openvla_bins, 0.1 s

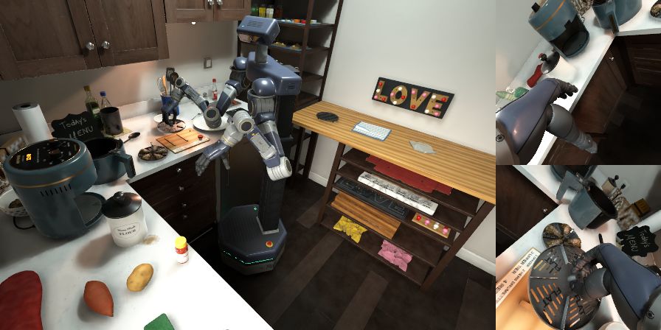R -460 -253 1541, -5 83 56, -67 39 -63, 9, tips 15 34 124, 24 59 125, 6 57 125, -10 42 56, -22 42 51. L -140 14 1049, -5 82 56, 97 -10 23, 96, tips 15 12 123, 21 -106 124, 4 -106 125, -13 -107 122, -28 -104 102. Base. Camera 818, 5 -83 -56

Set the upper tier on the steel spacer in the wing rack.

120 136 113 128 128 128 0 128 128 128 128 128 128 128 128 128 128 128 128 128 128 128 128 128 128 128 128 128 255 128 128 128 128 128 128 128 128 128 128 128 128 128 128 128 128 128 128
